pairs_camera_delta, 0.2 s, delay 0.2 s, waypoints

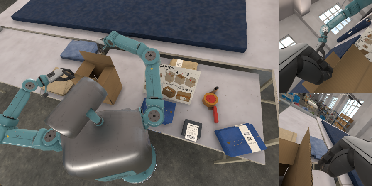R -280 -307 1009, -22 44 87, -67 -72 19, 0, tips 12 43 122, 22 49 125, 4 51 126. L -431 -104 884, 53 6 84, -55 78 29, 0, tips 13 -41 123, 22 -48 125, 4 -50 125. Base. Camera 1850, -11 -49 -87

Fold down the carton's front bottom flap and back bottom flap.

R: position x=-44 y=+54 z=-2 rotation rx=+6.0 ry=+3.3 rz=+3.0 grip=+1 thumb thumb_x=-1 thumb_y=+0 thumb_z=+0 index index_x=+0 index_y=-2 index_z=+0 middle middle_x=+0 middle_y=-2 middle_z=-2 | L: position x=+24 y=-19 z=+59 rotation rx=-2.7 ry=-3.9 rz=+1.8 thumb thumb_x=+1 thumb_y=-2 thumb_z=+0 index index_x=+1 index_y=-2 index_z=+0 middle middle_x=+0 middle_y=+0 middle_z=+0 | base forward=+0 left=+0 turn_left=+0.0
